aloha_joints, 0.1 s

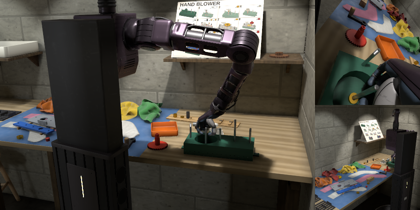R joints 68 81 -121 109 112 -27 -77, 268 -290 63, -8 -8 -99, 22 97 -9, 15, tips 14 20 91, 14 59 92, 5 36 62, -8 34 53, -18 33 48. Torso joints 779. Base. Camera -890 -747 579, 82 49 -29, 50 -87 -4
[1.184, 1.416, -2.113, 1.908, 1.954, -0.464, -1.339, 0.18, 0.014, 0.020, 0.091, 0.014, 0.059, 0.092, 0.005, 0.036, 0.062, -0.008, 0.034, 0.053, -0.018, 0.033, 0.048, 0.779, 0.000, 0.000, 0.000]

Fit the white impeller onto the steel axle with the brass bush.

[1.188, 1.420, -2.112, 1.914, 1.947, -0.468, -1.331, 0.19, 0.014, 0.020, 0.091, 0.015, 0.058, 0.092, 0.005, 0.037, 0.062, -0.008, 0.034, 0.055, -0.017, 0.033, 0.050, 0.779, 0.000, 0.000, 0.000]
